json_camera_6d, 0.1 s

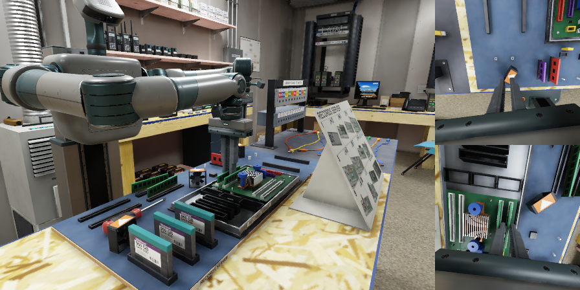R 37 82 794, 0 97 25, -81 -15 57, 13. L 98 -55 1074, -1 97 24, -50 21 -84, 13. Camera 325, 0 -97 -24
{"right": {"position": [0.037, 0.082, 0.794], "rotation": [-0.591, 0.197, -0.783, -0.807, -0.147, 0.572], "gripper": 0.013}, "left": {"position": [0.098, -0.055, 1.074], "rotation": [0.869, 0.125, -0.479, -0.495, 0.208, -0.844], "gripper": 0.013}}

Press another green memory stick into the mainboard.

{"right": {"position": [0.032, 0.061, 0.783], "rotation": [-0.590, 0.197, -0.783, -0.807, -0.147, 0.572], "gripper": 0.013}, "left": {"position": [0.095, -0.054, 1.070], "rotation": [0.884, 0.112, -0.455, -0.468, 0.209, -0.859], "gripper": 0.013}}
